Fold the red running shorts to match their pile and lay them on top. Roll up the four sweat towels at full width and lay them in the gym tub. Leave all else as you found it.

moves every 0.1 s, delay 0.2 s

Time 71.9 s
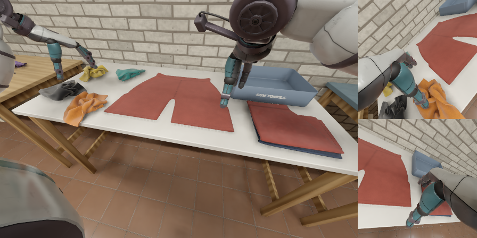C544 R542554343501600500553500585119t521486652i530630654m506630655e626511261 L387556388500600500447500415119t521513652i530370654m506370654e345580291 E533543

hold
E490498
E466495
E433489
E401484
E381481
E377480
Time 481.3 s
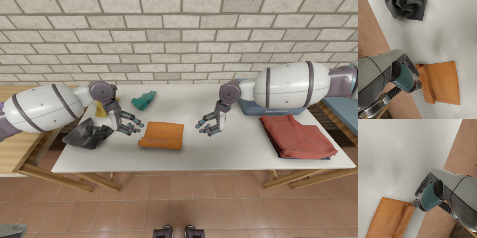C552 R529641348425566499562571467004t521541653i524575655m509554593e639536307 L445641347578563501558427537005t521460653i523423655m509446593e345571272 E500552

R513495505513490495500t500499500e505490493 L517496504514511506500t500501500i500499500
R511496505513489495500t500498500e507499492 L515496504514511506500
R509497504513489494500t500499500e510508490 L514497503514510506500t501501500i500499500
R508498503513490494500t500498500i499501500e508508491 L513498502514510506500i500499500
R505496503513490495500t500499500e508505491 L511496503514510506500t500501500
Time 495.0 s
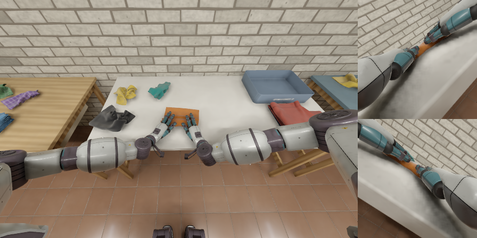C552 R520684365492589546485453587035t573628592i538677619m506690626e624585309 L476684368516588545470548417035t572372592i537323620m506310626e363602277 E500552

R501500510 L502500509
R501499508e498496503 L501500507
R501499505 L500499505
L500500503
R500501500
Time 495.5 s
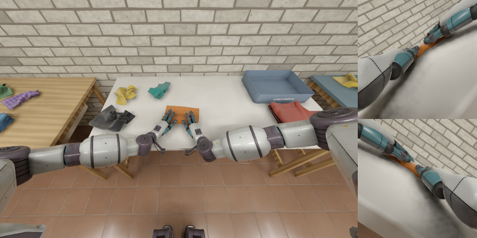C552 R520683369492588546484453587035t573628592i538677619m506690626e624584310 L476683373516588545470548417035t572372592i537323620m506310626e365601280 E500552

L500500500
hold
L500499500
R500496500 L500495500
R500491500 L500491500
R500485499 L499485499499500500500
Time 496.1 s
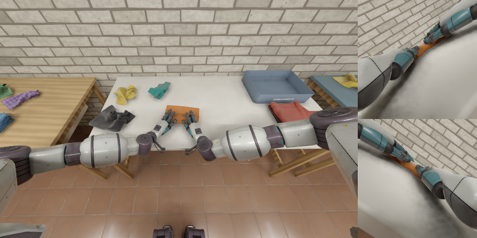C552 R520683370492589546484453587035t573628592i538677619m506690626e624584310 L476683373516588545470548417035t572372592i537323620m506310626e365601280 E500552

R500483498e505490501 L499482497
R500481495499500500500e505487502 L499480495498500501500
R500482492498500499500 L499482492497500501500
R499484488497500499500 L498483489496500501500
R499486486496500499500 L498487484496500502500e492486501
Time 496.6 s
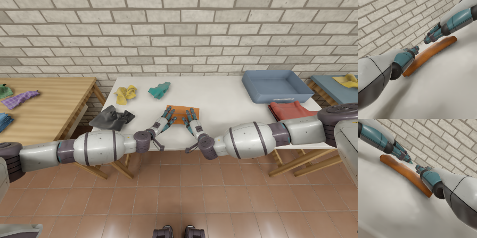C552 R520675368492589545484454588035t573628592i538677619m506690626e626579310 L476674371516589543470546416035t572372592i537323620m506310626e362597281 E500552

R498489483496500499500 L498489483497500502500e492487500
R498491482497500500500 L497491482497500501500
R498494481497500500500e503498499 L497494482497500501500
R499495481e502498499 L498495482498500501500
R499497485498500499500 L498497485498500501500
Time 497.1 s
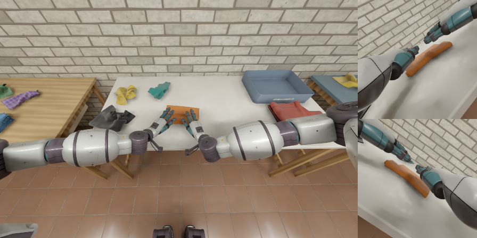C552 R520669359493592540484460590035t573628592i538677619m506690626e630575309 L474668362514592537469540414035t572372592i537323620m506310626e358590280 E500552

R499498489 L498497489
R499500494
R500500498
hold
hold
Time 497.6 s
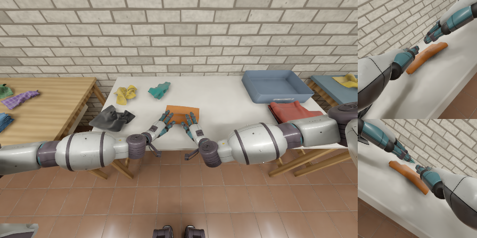C552 R519667353493592538483462591035t573628592i538677619m506690626e630575309 L474667356513593536469538413035t572372592i537323620m506310626e355589278 E500552

hold
L500500499
hold
L500501499
hold
hold
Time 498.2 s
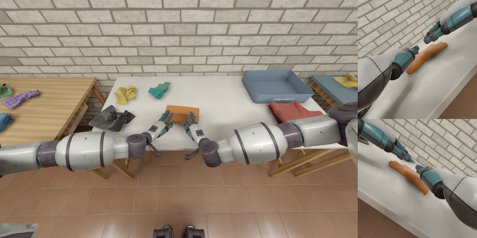C552 R519667353493592537483462591035t573628592i538677619m506690626e630575309 L474667356513593535469538413035t572372592i537323620m506310626e355589278 E500552

hold
R501496504499501500500 L501495504499500500500
R501491508498501500500 L502490508498500500500
R502485514497501500500 L503485514498500501500
R503482519497502500500e501481506 L503483518497499501500e505486517
R504478526496503500500e500476508 L504478526496498502500e507482523
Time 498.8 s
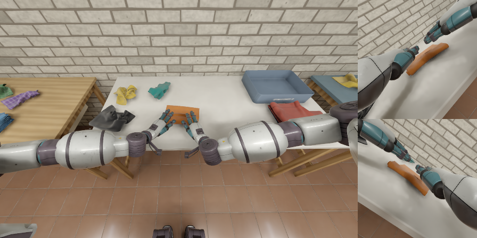C552 R520666354494593536484463592035t573628592i538677619m506690626e631574309 L474665358513593534469537412035t572372592i537323620m506310626e356588279 E500552

R505477531494503499500e499475508 L505477532495498502500e510481526
R506481535493503499500e498476509 L506481536494499502500e514482528
R506486539493503500500e496477510 L507486539493499503500e517482530
R506490540493503500500e494479510 L507490541493498503500e520483530
R507490540493503500500e492481510 L507491541493498502500e521483529
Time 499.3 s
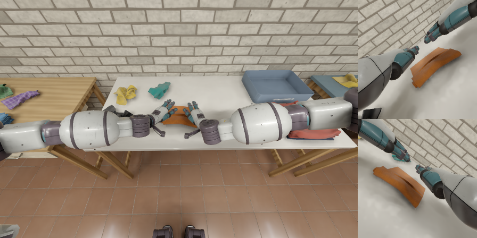C552 R522655368497596528488472595035t573628592i538677619m506690626e631562313 L476655372509596527470529409035t572372592i537323620m506310626e360579291 E500552

R508491540492503499500e491483510 L507493541493498502500e522484528
R507493539492503499500e489485511 L506493541493499502500e524485527
R507494539493503500500e488486512 L506493542494499502500e525486526
R508496538494503500500e487488511 L506495541494498502500e526488525
R507498534495502500500e487491510 L505498536495498502500e524491521
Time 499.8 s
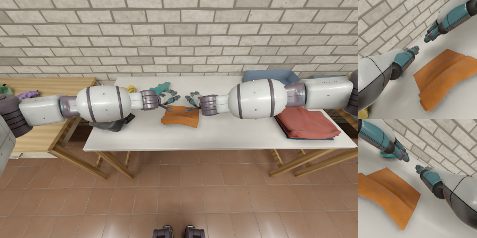C552 R525651389499599513494487599035t573628592i538677619m506690626e626552319 L479651394505599513472514405035t572372592i537323620m506310626e371571307 E500552

R505497529497502500500e489493508 L504497530496499502500e521492516
R504499520497502500500 L503499521e516495512
R503499513 L502499515499500501500
R502499507 L501500508
hold
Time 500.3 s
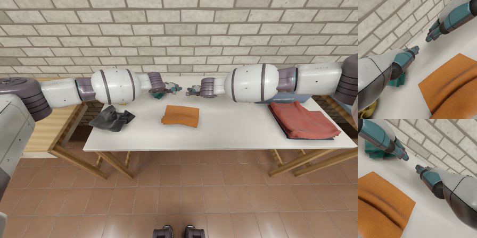C552 R528650406499600503498497600035t573628592i538677619m506690626e619547323 L481649411501600503474504404035t572372592i537323620m506310626e383565318 E500552

R500500500500500500500
hold
hold
hold
hold
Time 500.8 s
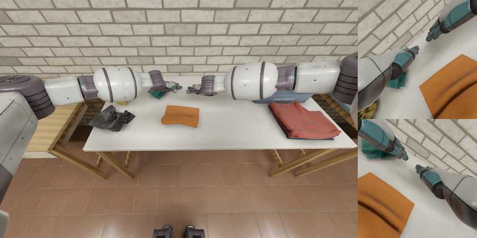C552 R528649408500600503498497600035t573628592i538677619m506690626e619547324 L481649413501600503474503404035t572372592i537323620m506310626e385565319 E500552

L500500501
R500501500
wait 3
Lt504502501i500502502
Lt522522514i498512513m500508508
Lt526557536i495528524m499526520
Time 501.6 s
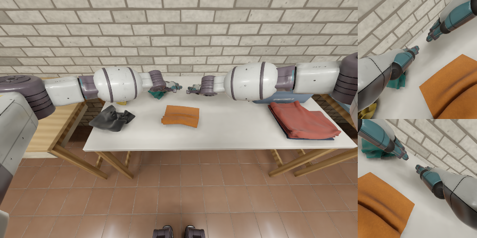C552 R528650408500600503498497600035t573628592i538677619m506690626e619547324 L481649413501600503474503404035t572372592i537323620m506310626e385565319 E500552

Lt500591554i494539528m499546525
Lt448609549i495529518m499539517
Lt431587527i497519510m500528510
Lt446547507i499511504m500517503
Lt477523497
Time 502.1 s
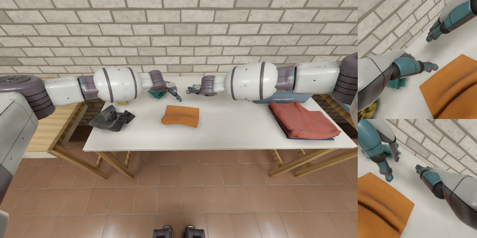C552 R528650408500600503498497600035t573628592i538677619m506690626e619547324 L481649413501600503474503404084t581461647i531360649m506353651e385565319 E500552

Lt487510497m500505500
hold
Rt512491505i498494507m500497503
Rt527461525i496482518m500485513
Rt517425546i494464528m499468522
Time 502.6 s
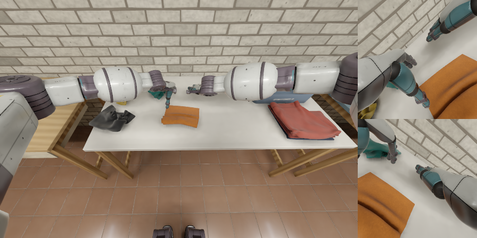C552 R528650408500600503498497600035t573628592i538677619m506690626e619547324 L481649413501600503474503404119t523513652i530371653m506370654e385565319 E500552

Rt476397556i494463525m499453523
Rt427397538i496476514m500459515
Rt437432516i498485507m500474506
Rt458464499
Rt485486496m500496500
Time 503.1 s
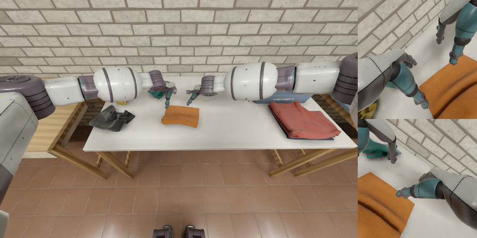C552 R528650407500600503498497600096t566523653i531637651m506641653e619547324 L481649413501600503474503404119t521514652i530371653m506369654e385565319 E500552

Rt492499499i500498500m500497500 L499501500t500497501i500506501m500502500
R499501501t496506500i500496501m500494500 L499502500500499500500t500494501i500509501m500505500
R499503501t498509501i500494501m500493501 L498504499t500493501i500509501m500507500
R499506500t499509500i500494499m500491500 L499507499t500492501i500507501m500508500
R500509500t500509500i500496498m500491500 L500509500t500491500i500507500m500509500
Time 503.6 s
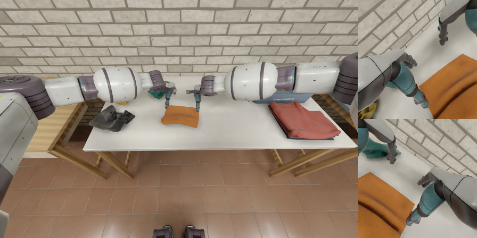C552 R528650408500600503498497600115t522491653i530624655m506628654e618547324 L481650413501600503474503403117t521511653i530377654m506372654e385565319 E500552

R500510500t500510500i500497498m500490500 L500510500t500490500i500509500m500510500
R500510500t500511500i500496499m500489500 L500510500t500489500i500510500m500511500
R500510500501500499500t500511500i500493500m500489500e497503502 L500510500t500489500i500510500m500511500
R500509500t500511500i500490500m500489500 L500509500t500489500i500511500m500511500
R500508500500500500500t500510500i500489500m500489500 L500509500t500489500i500511500m500511500
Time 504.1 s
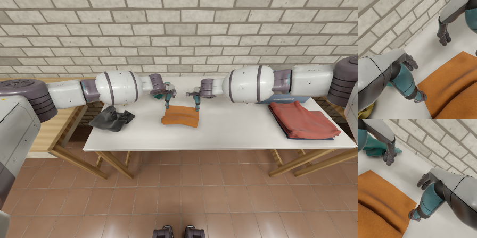C552 R528654408500600503498497600088t521507653i530615655m506613655e617550324 L481654413501600503474503403088t521496653i530390655m506386654e385568319 E500552

R501508500t500509500i500489500m500489500 L500508500t500490500i500511500m500511500
R501508499t500508500i500489500m500489500 L500507500t500490500i500511500m500511500
R500507499t500508500i500489500m500489500 L501506500t500491500i500511500m500511500
R500504500t500508500i500489500m500489500 Lt500491500i500505500m500511500
Rt500507500i500494500m500495500 L500502500t500492500i500504500m500505500
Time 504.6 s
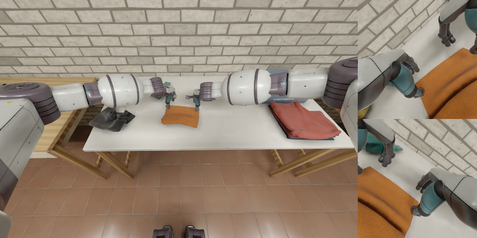C552 R528659408500600503498497600055t521522653i530599655m506596655e616552325 L481659413501600503475503403054t521480653i530407655m506404654e386571318 E500552

R500500500t500502500i500495500m500497500 Lt500497500m500504500
Rt500499500i500499500 Lt500501500i500501500m500501500
Rt501505499i500494499m500496499 Lt500495499i500505499m500503499
Rt500501500i500498500m500499500 Lt500499500i500501500m500501500
Rt500504500i500497500m500499500 Lt500496500i500502500m500501500
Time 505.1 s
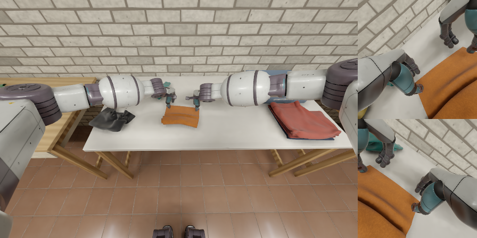C552 R528660408500600503498497600038t521529653i529588655m506586655e616553325 L481660413501600503474503403037t521472653i530414655m506414655e387571318 E500552

Rt500499500i500500501m500501500 Lt500500501i500498500m500499500
hold
Rt500499500 Lt500501500
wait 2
R499505500 L501504501e502499501
R499509500 L502509502e504502501
R498512500 L502511502e505505501
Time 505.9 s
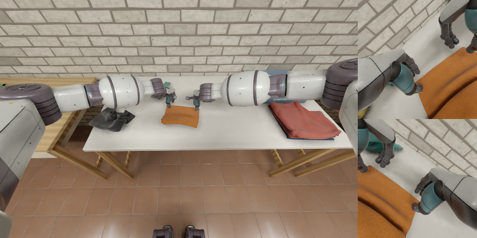C552 R528660408500600503498497600034t521531653i529585655m506585654e616553325 L481660413501600503475503403034t521469653i530415654m506414654e387571319 E500552

R499511501 L502511503e504506500
R499509500 L502508503500500499500e504504501
R499506500 L501505502
L501502501
Lt500499500
